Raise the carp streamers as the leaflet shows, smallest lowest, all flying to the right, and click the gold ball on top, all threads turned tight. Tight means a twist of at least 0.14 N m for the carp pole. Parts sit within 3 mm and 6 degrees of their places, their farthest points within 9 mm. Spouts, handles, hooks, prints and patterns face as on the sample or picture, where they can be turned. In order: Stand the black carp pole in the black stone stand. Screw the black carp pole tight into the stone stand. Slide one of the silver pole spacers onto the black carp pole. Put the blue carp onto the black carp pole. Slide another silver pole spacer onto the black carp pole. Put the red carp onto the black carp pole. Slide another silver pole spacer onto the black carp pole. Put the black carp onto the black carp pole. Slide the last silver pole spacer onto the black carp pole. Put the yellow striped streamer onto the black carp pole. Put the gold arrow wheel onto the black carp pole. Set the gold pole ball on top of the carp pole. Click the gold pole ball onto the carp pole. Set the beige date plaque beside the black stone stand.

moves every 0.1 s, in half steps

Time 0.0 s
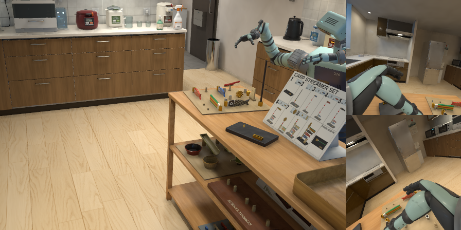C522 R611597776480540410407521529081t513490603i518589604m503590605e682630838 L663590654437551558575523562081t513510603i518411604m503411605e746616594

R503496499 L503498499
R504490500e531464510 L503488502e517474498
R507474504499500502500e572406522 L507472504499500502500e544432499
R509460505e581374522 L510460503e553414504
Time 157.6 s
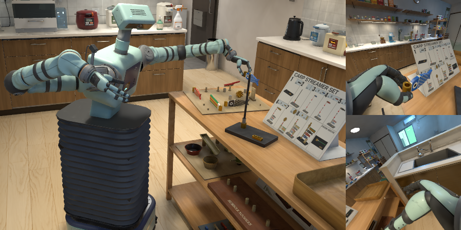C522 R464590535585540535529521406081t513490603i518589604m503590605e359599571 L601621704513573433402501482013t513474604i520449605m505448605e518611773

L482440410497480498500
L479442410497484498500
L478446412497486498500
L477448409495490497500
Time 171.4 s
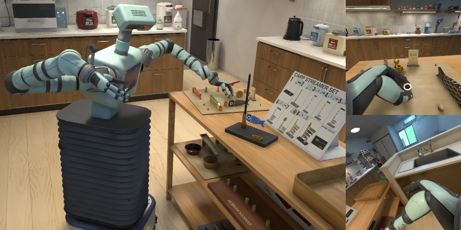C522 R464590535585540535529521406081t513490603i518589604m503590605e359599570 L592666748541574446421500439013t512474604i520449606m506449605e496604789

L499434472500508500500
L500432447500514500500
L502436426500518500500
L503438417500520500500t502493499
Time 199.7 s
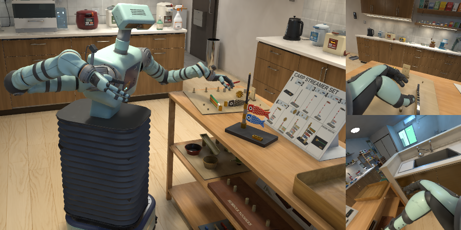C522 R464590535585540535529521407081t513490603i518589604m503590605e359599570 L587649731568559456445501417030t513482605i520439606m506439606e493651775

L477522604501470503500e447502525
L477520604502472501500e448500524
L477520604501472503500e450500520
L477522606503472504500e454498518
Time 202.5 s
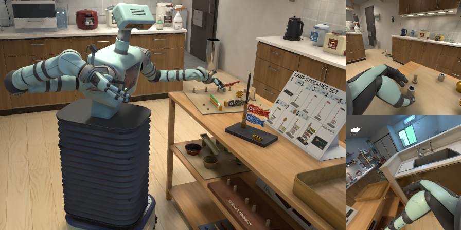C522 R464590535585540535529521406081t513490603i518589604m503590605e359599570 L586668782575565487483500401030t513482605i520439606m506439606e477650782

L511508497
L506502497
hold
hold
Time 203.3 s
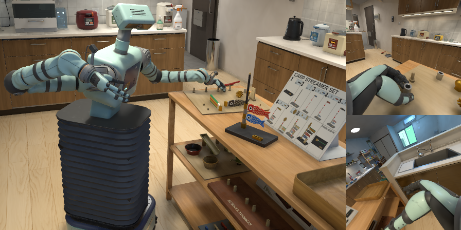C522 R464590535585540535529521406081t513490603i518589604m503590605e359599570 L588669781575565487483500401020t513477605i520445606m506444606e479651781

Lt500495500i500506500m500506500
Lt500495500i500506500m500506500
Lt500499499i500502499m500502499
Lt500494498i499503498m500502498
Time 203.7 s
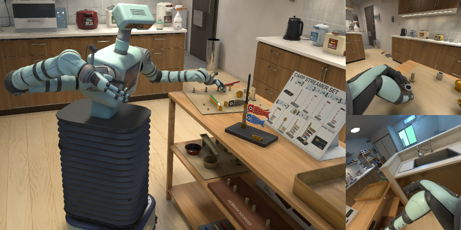C522 R464590535585540535529521406081t513490603i518589604m503590605e359599570 L588669781575565487483500401014t513476605i520449606m506449606e479651781

Lt500492498m500502498
hold
hold
L497482501t500494498i500504499m499503499
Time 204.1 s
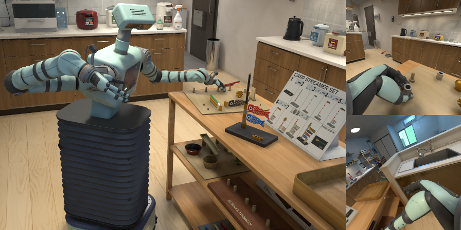C522 R464590535585540535529521406081t513490603i518589604m503590605e359599570 L588669782575565487483500401013t513474605i520448605m506449605e479651781

L498466499
L501448489500506500500
L507434474499512497500e514474512
L513434452499520497500e518472512
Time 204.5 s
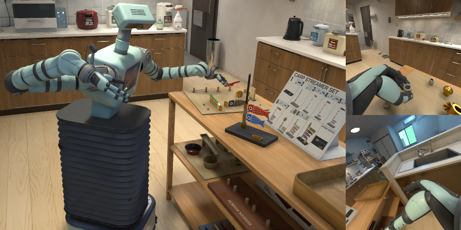C522 R464590535585540535529521406081t513490603i518589604m503590605e359599570 L589657777575564482477500403013t512474604i520449605m505449605e481647783

L516440431499528497500e523474508
L516444417499534497500e527476506
L516442410499536497500e529474505
L512444408497538496500e530472503
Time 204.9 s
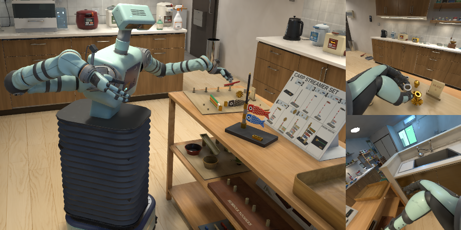C522 R464590535585540535529521406081t513490603i518589604m503590605e359599570 L593645758569563464453500412013t512474604i520449605m505449605e487642784

L508444408497538498500e531470501
L504444406498536499500e536470497
L502446405498536499500e538470494
L501448404498538499500
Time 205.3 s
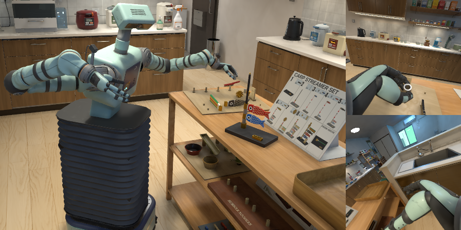C522 R464590535585540535529521406081t513490603i518589604m503590605e359599570 L594634737557562446431500428013t512475604i520449605m505449605e495635783

L499450403498536499500t502494499
L496450404500534500500
L496448404500534500500
L494448403500532500500
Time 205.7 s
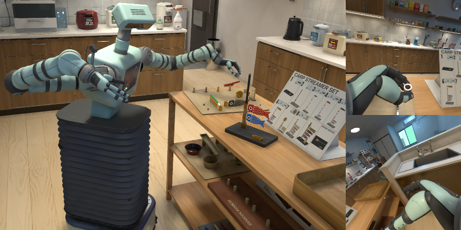C522 R464590535585540535529521406081t513490603i518589604m503590605e359599570 L593625717543562435417500445013t514475605i520449605m505449605e505629779

L493450402500530500500
L494450400500530500500
L494450400502528501500
L494450400502524501500
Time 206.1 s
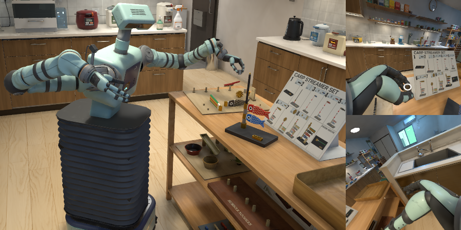C522 R464590535585540535529521406081t513490603i518589604m503590605e359599570 L592615695528563428407500464013t514475605i520449605m505449605e518624770

L494448403502522501500
L495448401502520501500
L495448401502518501500
L497446402504514500500t499494498e551470412
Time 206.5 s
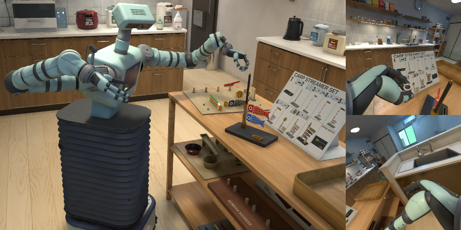C522 R464590535585540535529521406081t513490603i518589604m503590605e359599571 L591604673516565426402499478013t514475605i520449605m505449605e531618755

L499444403504508500500
L500446409504504500500
L502448419504502500500
L503460442504500500500
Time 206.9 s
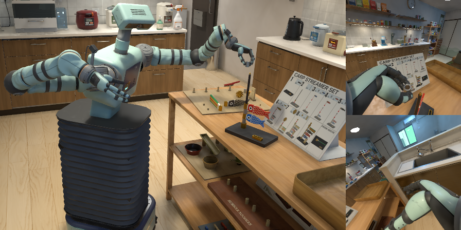C522 R464590534585540535529521406081t513490603i518589604m503590605e359599571 L591592651512569429401499483013t513474604i520449605m505449605e539608735

L503474465503498499500
L501486487
hold
hold
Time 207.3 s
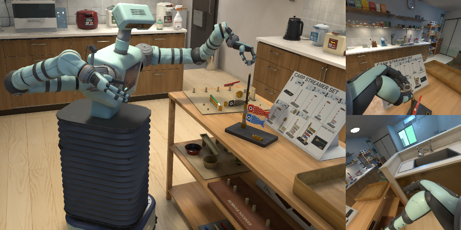C522 R464590534585540535529521407081t513490603i518589604m503590605e358599571 L592590648512570429402500482013t513474604i520449605m505449605e540605730

hold
hold
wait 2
L499498506
hold
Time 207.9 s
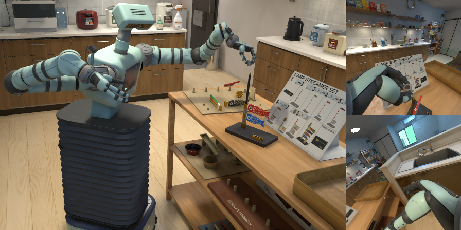C522 R464590534585540535529521407081t513490603i518589604m503590605e358599571 L592590648513569429402500482013t513474604i520449605m505449605e540605730

hold
hold
L500504491503500499500
L502510480506500501500
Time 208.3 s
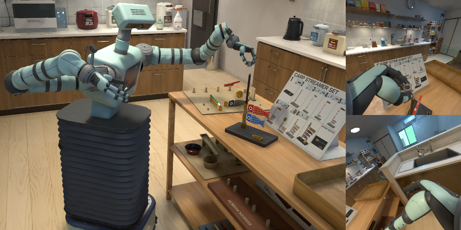C522 R464590534585540535529521406081t513490603i518589604m503590605e359599571 L592592647512571430402500482013t513474604i520449605m505449605e540605729

L503516474508500502500t501493499
L501522473508500502500
L499522486504500500500
L498524499
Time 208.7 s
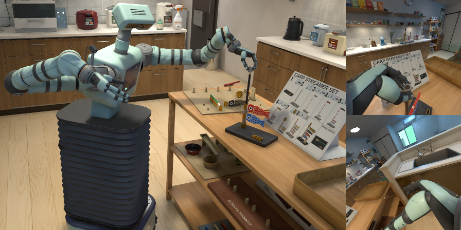C522 R464590534585540535529521407081t513490603i518589604m503590605e359599571 L593596642512574434402499482012t513474605i520449605m505449605e541606725

L498522503
L498522503
L498528503
L499536502
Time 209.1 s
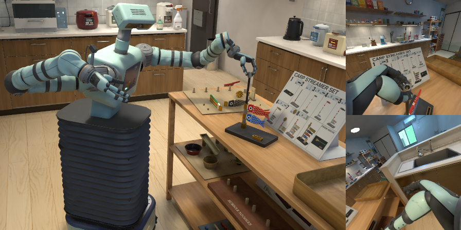C522 R464590534585540535529521407081t513490603i518589604m503590605e358599571 L593604642512574434402500482012t513474605i520449605m505449605e540610726

L499558502
L498580503
L498590503
L497590501
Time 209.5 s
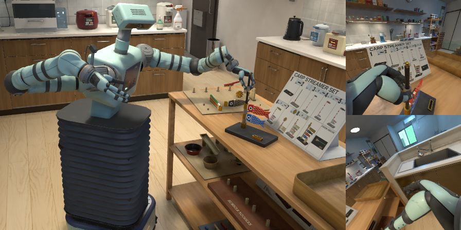C522 R464590534585540535529521407081t513490603i518589604m503590605e359599571 L593622642512574434402500482012t513474605i520449605m505449605e538620729

L497574501
L496554503
L497536501
L499522502
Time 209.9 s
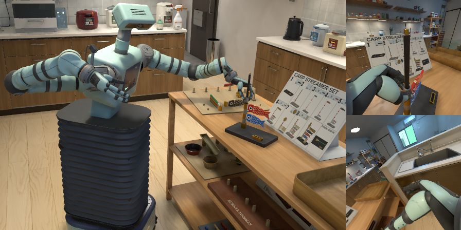C522 R464590534585540535529521407081t513490603i518589604m503590605e358599571 L593633642512574433402500482012t513474605i521449605m505449605e536628731

L499510502
hold
hold
hold
Lt500497499i499502500m500501500
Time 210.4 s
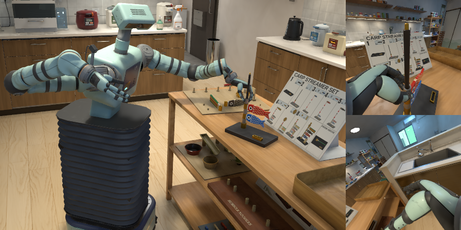C522 R464590534585540535529521407081t513490603i518589604m503590605e359599571 L593634642512574434402500482012t513474605i520449605m505449605e536629731

Lt500499500i500501500m500501500
Lt500501500i500499500m500499500
Lt500502500i500498500m500498500
Lt500502500i500497500m500497500
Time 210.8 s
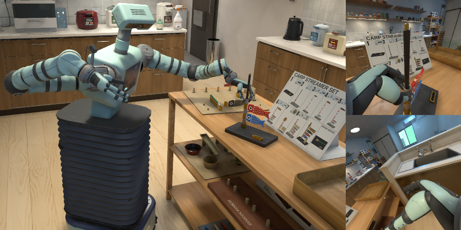C522 R464590534585540535529521407081t513490603i518589604m503590605e359599571 L593634642512574434402500482016t513476605i520447606m505447606e536629731

Lt500503500i500497500m500497500
Lt500507500i500493500m500493500
L498496503t500506500
Lt500504500
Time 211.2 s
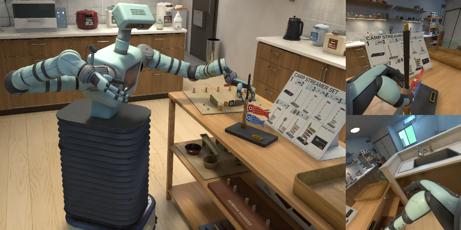C522 R464590534585540535529521407081t513490603i518589604m503590605e359599571 L593634642512574434402500482029t513482605i520441606m505440606e536629731

hold
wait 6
L496494507
L496488516
L493480528
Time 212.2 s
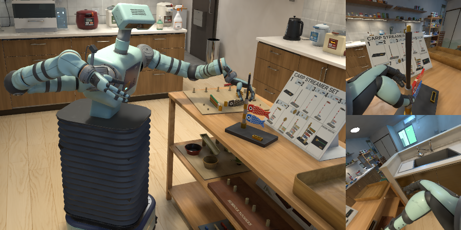C522 R464590534585540535529521407081t513490603i518589604m503590605e359599571 L592633644512574434402500482030t512482605i520440606m505440606e536629732

L490474543
L491472545
L495478534
L496486520
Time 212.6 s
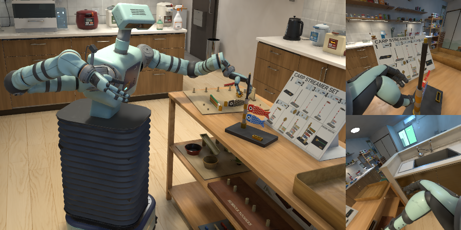C522 R464590535585539535529521407081t513490603i518589604m503590605e359599571 L591629652512574433402500482030t512482605i520440606m505440606e535627739

hold
hold
hold
hold
L499496502e499516490
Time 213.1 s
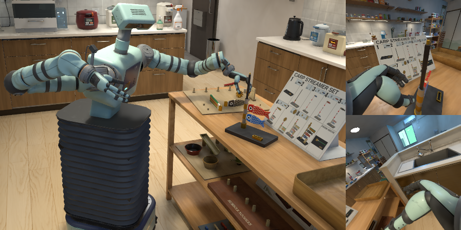C522 R464590534585540535529521407081t513490603i518589604m503590605e359599571 L591628653512574434402500482030t512482605i520440606m505440606e534626740

Le492548468
Le485570448
Le481570439
Le477566430
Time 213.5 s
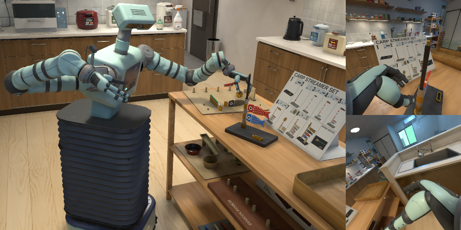C522 R464590534585540535529521406081t513490603i518589604m503590605e359599571 L591628653511574433402499482030t512482605i520440606m505440606e532639731

Le474560424
Le471548420
Le478530444
hold
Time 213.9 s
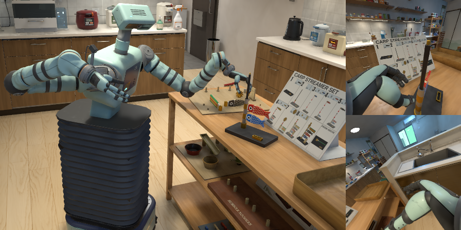C522 R464590534585540535529521407081t513490603i518589604m503590605e359599571 L591628652511574433402499482030t512482605i520440606m505440606e526649716

hold
Lt500498500i500501500m500501500
L497498505500494500500t500501500i500499500m500499500
L496500507498488499500
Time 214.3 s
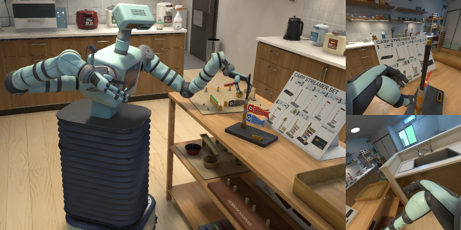C522 R464590534585540535529521407081t513490603i518589604m503590605e359599571 L591628653513574434402499480029t513482605i520440606m505440606e526649715

L493504512498480499500
L491508516500472500500
L489508519500466500500
L487510523498464499500
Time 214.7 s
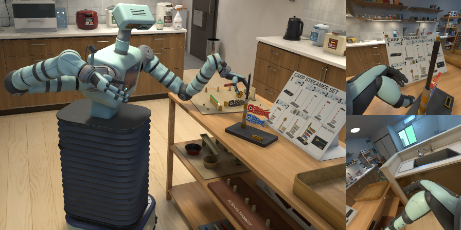C522 R464590534585540535529521407081t513490603i518589604m503590605e359599571 L590630656526573437408499461032t512483605i520439606m505439606e523653713

L485510526498464499500
L481510530498464499500
L474512538498464499500e478524495
L469514544497464496500e478522506
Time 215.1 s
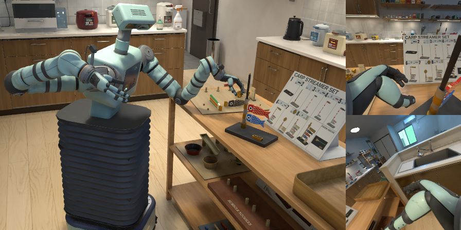C522 R464590534585540535529521407081t513490603i518589604m503590605e359599571 L586633663543572445422499438032t512483605i520439606m505439606e518658710

L464516553497464496500e470530504
L462516561497464496500e462534499
L457522572497464496500e452538503
L453526581497464496500e444542506
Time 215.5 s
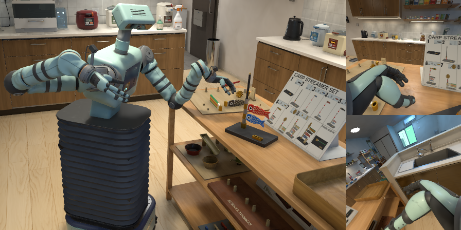C522 R464590534585540535529521407081t513490603i518589604m503590605e359599571 L578637676559569457442500419032t512483605i520439606m505439606e509666711

L456530588499462497500e445540513
L465534588500462500500e450532520
L476538585502464501500e457526524
L483540580501464503500e465522522
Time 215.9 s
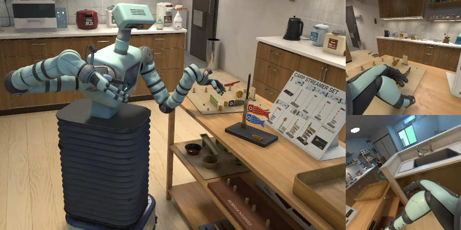C522 R464590534585539535529521407081t513490603i518589604m503590605e359599570 L571645695569568475466500406032t512483605i520439606m505439606e498674715

L492540571501464503500e473514515
L502540563503464504500e482508508
L505536553502466505500e488504500
L505530544502470505500e494502490
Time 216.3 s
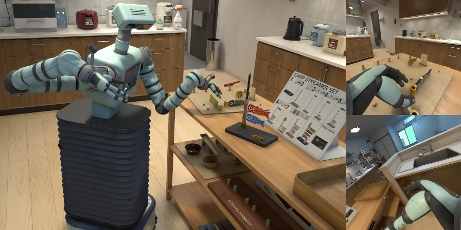C522 R464590534585540535529521407081t513490603i518589604m503590605e359599570 L571654710571570494492500400032t512483605i520439606m505439606e493676717

L506520531501478503500
L505512519499486502500
L501504510
hold
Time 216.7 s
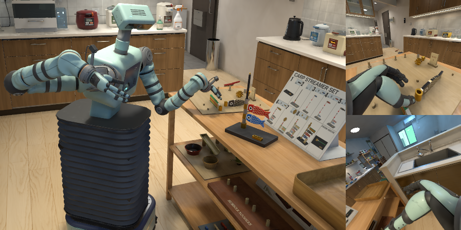C522 R464590534585540535529521407081t513490603i518589604m503590605e359599570 L572658714570571502504500400032t512483605i520439606m505439606e493676716

hold
hold
L505506503
L514514503
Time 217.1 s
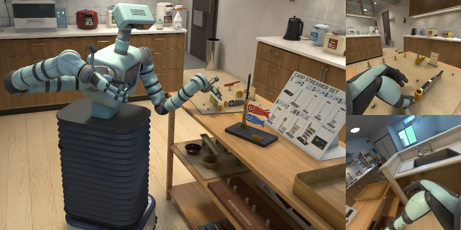C522 R464590534585539535529521407081t513490603i518589604m503590605e359599570 L573659714570571502504500400032t512483605i520439606m505439606e493676716

L524524502
L530530503
L528528504
L521522503
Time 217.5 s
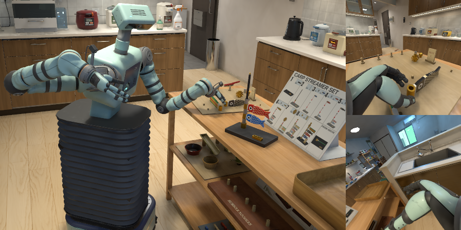C522 R464590534585540535529521407081t513490603i518589604m503590605e359599570 L578665715570571503504500400032t512483605i520439606m505439606e495676719

L515516502
L509510500
L503504502
L501500503
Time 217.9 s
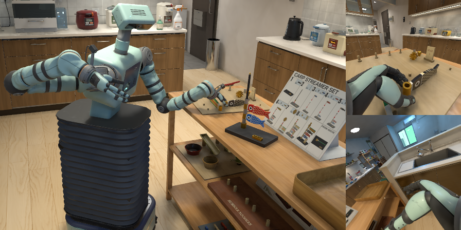C522 R464590534585540535529521407081t513490603i518589604m503590605e359599570 L581668715570571503504500400032t512483605i520439606m505439606e495675720

hold
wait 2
Lt500495500i500504500m500504500
Lt500493500i500506500m500506500
Lt500493500i500506500m500506500
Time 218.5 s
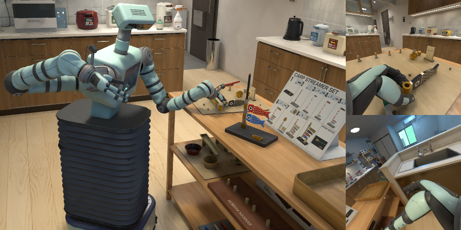C522 R464590534585540535529521407081t513490603i518589604m503590605e359599570 L581668715570571502504500400023t512478605i521443606m505443606e495675721

Lt500494500i499506500m500506500
Lt500494500i499506500m500506500
Lt500494500i500506500m500506500
Lt500497499i500503499m500502499
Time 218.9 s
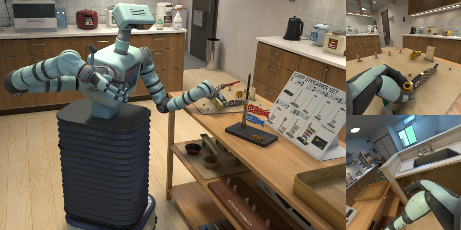C522 R464590534585540535529521407081t513490603i518589604m503590605e359599570 L581668715570571502504500400015t512476606i520449606m505447607e495675721

Lt501492498i500503499m500504498
Lt501486496i499505498m500506497
Lt502483494i499507497m500508496
hold
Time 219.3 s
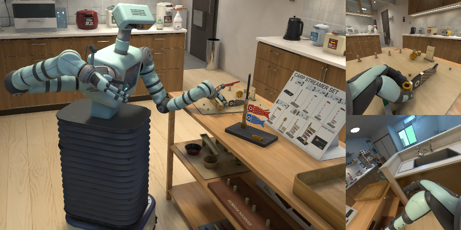C522 R464590534585540535529521407081t513490603i518589604m503590605e359599570 L581668715570571502504500400013t513474605i520449605m505447606e495675721

Lt501485495
Li498506498
hold
hold
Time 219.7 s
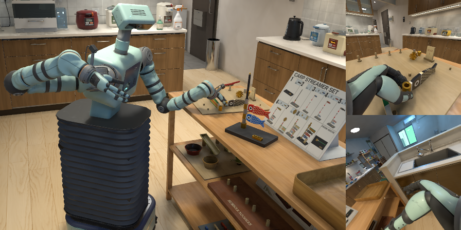C522 R464590534585540535529521407081t513490603i518589604m503590605e359599570 L581668715570571502504500400013t513474605i520449605m505448605e495675721

L499486502t502479492i499509497m499510496
L497472501t502478491i499510496m499511495e513494498
L497456501t502478491
L499446502i498511496
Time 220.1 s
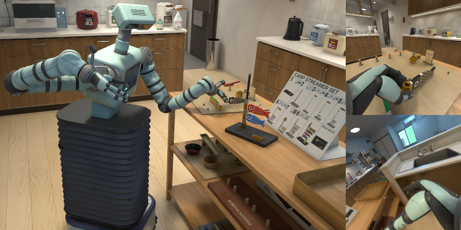C522 R464590534585540535529521407081t513490603i518589604m503590605e359599570 L581661714570571502504500400012t513473604i520449605m504448605e498674719

L499452502
L499466502
L498482503501500498500
hold
